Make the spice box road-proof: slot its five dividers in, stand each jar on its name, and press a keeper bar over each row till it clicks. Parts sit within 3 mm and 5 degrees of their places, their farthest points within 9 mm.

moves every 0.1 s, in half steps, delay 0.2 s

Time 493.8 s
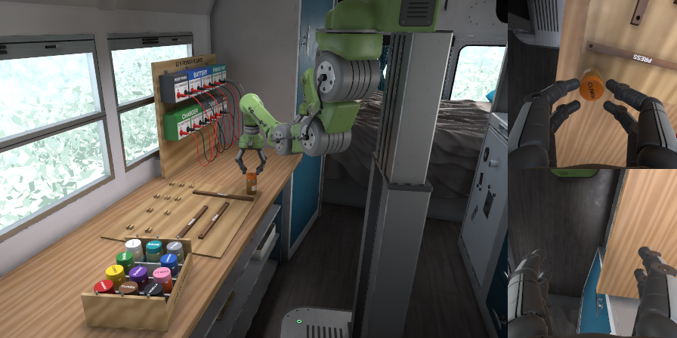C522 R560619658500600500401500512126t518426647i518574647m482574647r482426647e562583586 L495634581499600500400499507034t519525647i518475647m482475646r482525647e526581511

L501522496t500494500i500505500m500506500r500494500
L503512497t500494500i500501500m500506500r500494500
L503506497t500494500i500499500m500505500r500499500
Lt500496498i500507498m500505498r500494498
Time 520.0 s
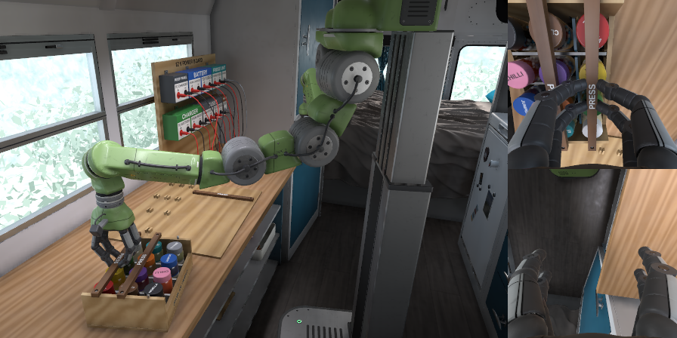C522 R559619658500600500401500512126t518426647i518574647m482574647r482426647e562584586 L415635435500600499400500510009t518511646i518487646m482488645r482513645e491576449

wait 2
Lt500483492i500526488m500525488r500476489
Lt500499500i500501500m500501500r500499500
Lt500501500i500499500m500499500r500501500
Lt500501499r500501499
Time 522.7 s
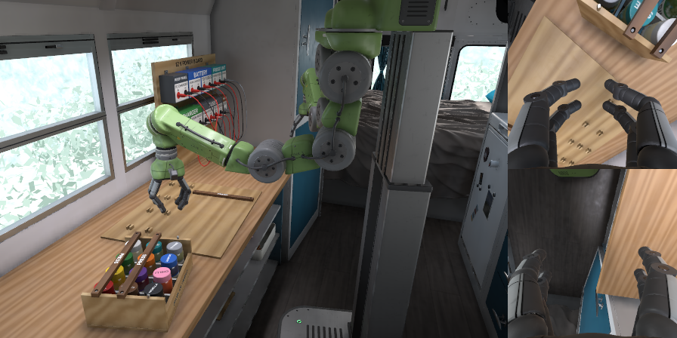C522 R560619658500600500401500512126t518426647i518574647m482574647r482426647e562584586 L438626495499600499411499454033t518524647i518475646m482476647r482524647e509585474

L541500602503468500500
L541502602501468498500
L540502604503470500500
L539506601503470500500
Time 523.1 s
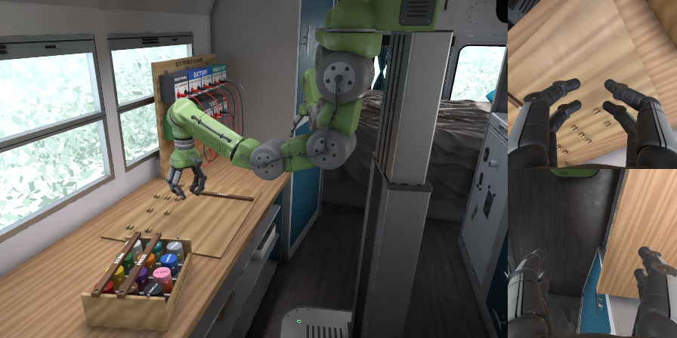C522 R560619658500600500401500512126t518426647i518574647m482574647r482426647e562584586 L446626518500600499425499434033t518524647i518475646m482476647r482524647e510586483

L539510601502468501500
L539514601502468501500
L541520599503468500500
L541530596503468500500
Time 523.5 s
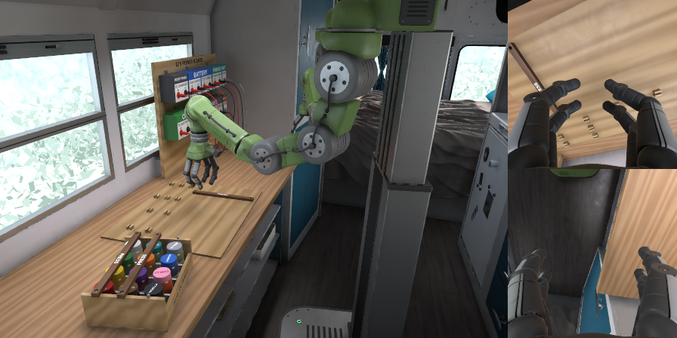C522 R560619658500600500401500512126t518426647i518574647m482574647r482426647e562584586 L455628541500600499442499418033t518524647i518475646m482476647r482524647e511587495

L538540594503468500500
L533552584502470501500
L526566568502476501500
L519570546504484501500
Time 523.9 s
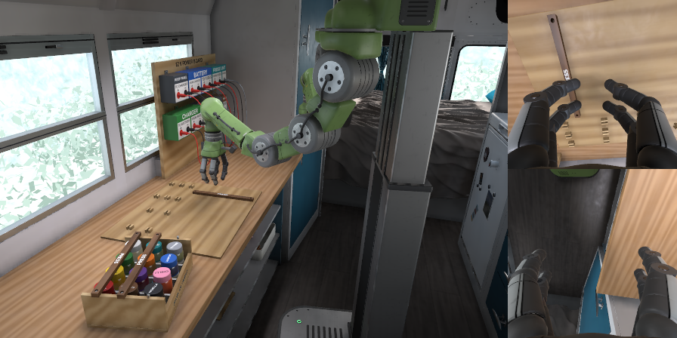C522 R560619658500600500401500512126t518426647i518574647m482574647r482426647e562584586 L463636563501600499464499407033t518524647i518475646m482476647r482524647e512585506

L510562522
L505542504
L501520496
hold
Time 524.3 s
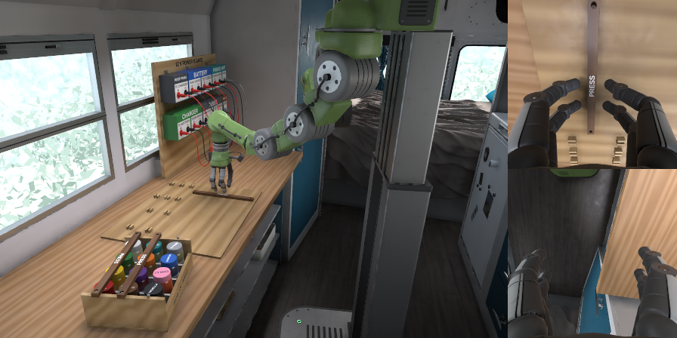C522 R560619658500600500401500512126t518426647i518574647m482574647r482426647e562584586 L467650572500600499473499404033t518524647i518475646m482476647r482524647e512584510

hold
hold
hold
hold
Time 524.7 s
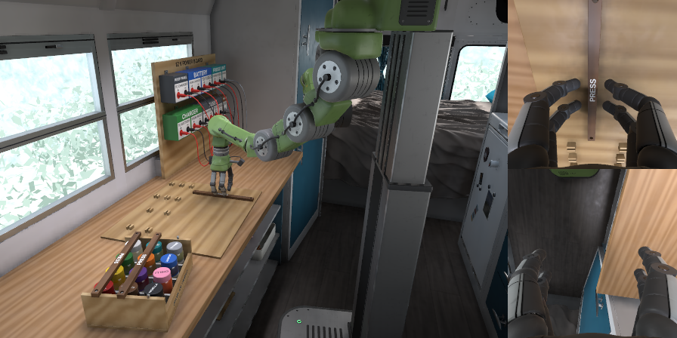C522 R560619658500600499401500512126t518426647i518574647m482574647r482426647e562584586 L466652572500600500473500404033t518524647i518475646m482476647r482524647e512585510

L501496496
hold
L501498496
hold
hold
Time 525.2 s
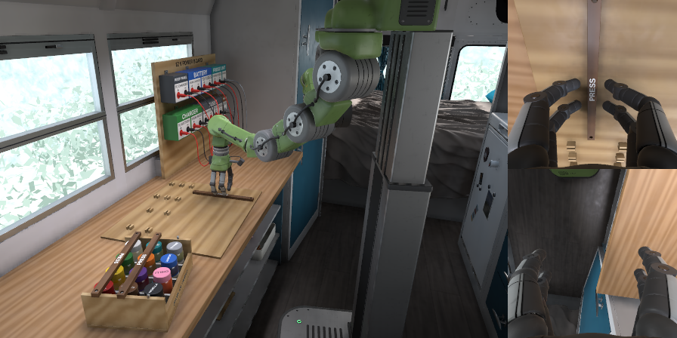C522 R560619658500600500401500512126t518426647i518574647m482574647r482426647e562584586 L466651571500600500473500404033t518524647i518475646m482476647r482524647e513585509

L501508498t500497500i500502500m500503500r500497500
L501518498t500495500i500504500m500506500r500495500
L501518498500498500500t500495500
L501512498t500495500i500504500m500506500r500495500
L501506498t500495500i500504500m500506500r500495500
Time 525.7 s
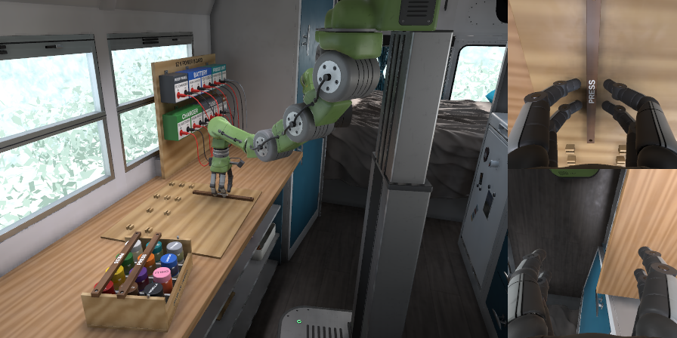C522 R560619658500600500401500512126t518426647i518574647m482574647r482426647e562584586 L466654571500600500473500404027t518521647i518477646m482479647r482521647e512585510

Lt500495500i500504500m500506500r500495500
L503500497t500495500i500504500m500506500r500495500
Lt500495500i500504501m500506500r500495500
Lt500500499i500504500m500501499r500495500
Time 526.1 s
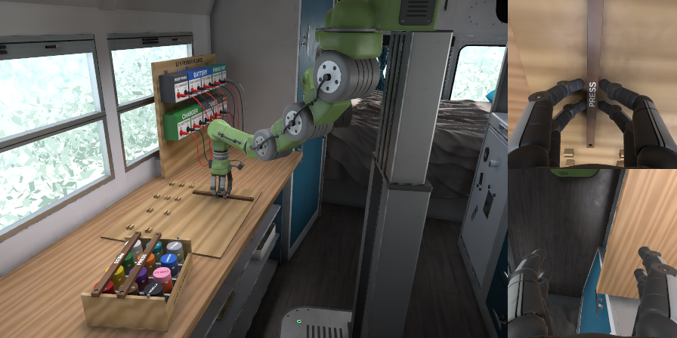C522 R560619658500600500401500512126t518426647i518574647m482574647r482426647e562584586 L466655572500600500474500404017t518515647i518482646m482485647r482516647e512585510

Lt500501499i500505500r500500499
Lt500496498i500504498m500507497r500495498
Lt500490497i500510496m500514495r500489495
Lt500486495i500515493m500519493r500483493
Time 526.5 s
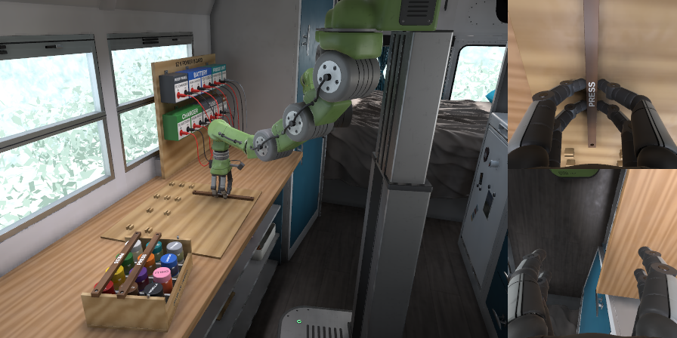C522 R560619658500600500401500512126t518426647i518574647m482574647r482426647e562584586 L466655572500600500474500404014t518514646i518484647m482485647r482515647e512585510

Li500517493m500520492r500482492
hold
L503494497
L501474496
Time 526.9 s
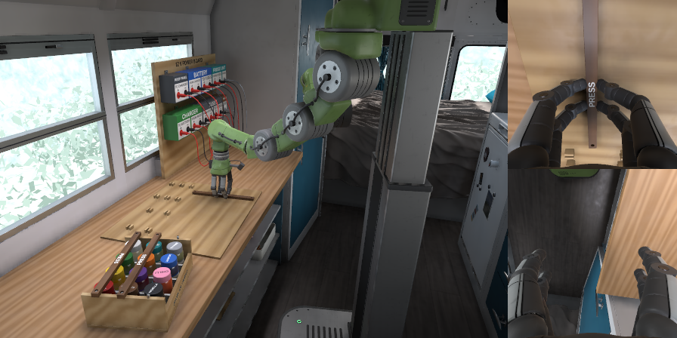C522 R560619658500600500401500512126t518426647i518574647m482574647r482426647e562584586 L466656572500600500474500404011t518512646i518485646m482487647r482513646e512585510

L499448492500502500500
L497426473500506500500
L495418451500512500500
L491424428500520500500
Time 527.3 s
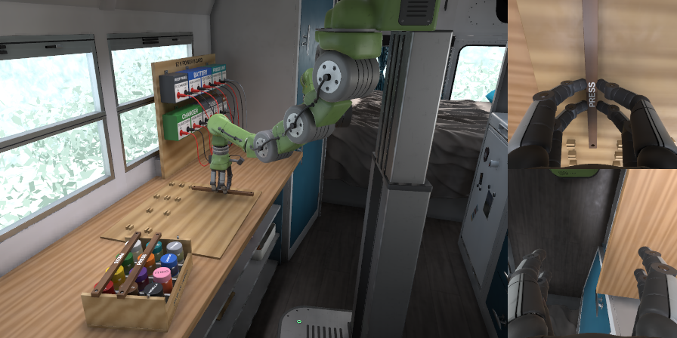C522 R559619658500600499401500512126t518426647i518574647m482574647r482426647e562584586 L466646569500600500472500404011t518512646i518485646m482487647r482513646e513586507

L487436412498528499500
L485452402498532499500
L485464396497532500500
L484474393497532500500
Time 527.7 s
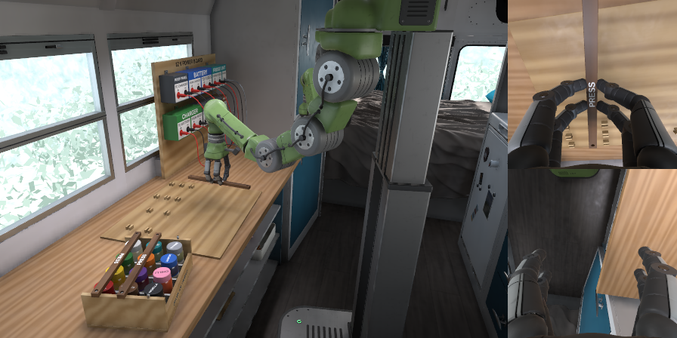C522 R560619658500600499401500512126t518426647i518574647m482574647r482426647e562584586 L463632551500600501454501411011t518512646i518485646m482487647r482513646e514590497

L483480392498534499500
L483486389498534499500
L483488389497532500500
L483492389497532500500
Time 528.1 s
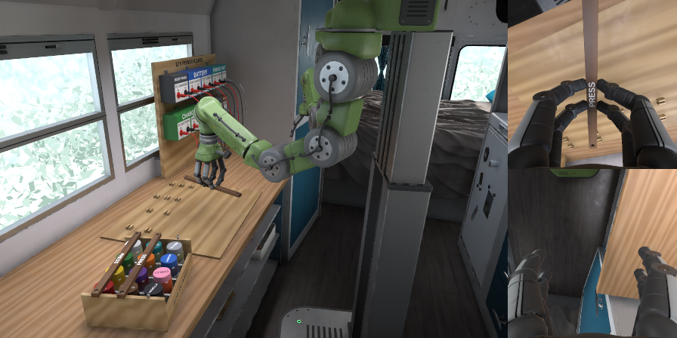C522 R560619658500600499401500512126t518426647i518574647m482574647r482426647e562584586 L459627528500600501434501425011t518512646i518485646m482487647r482513646e517591484

L484496388497532500500
L484500388497532500500
L483500389498534499500
L483500389498534499500
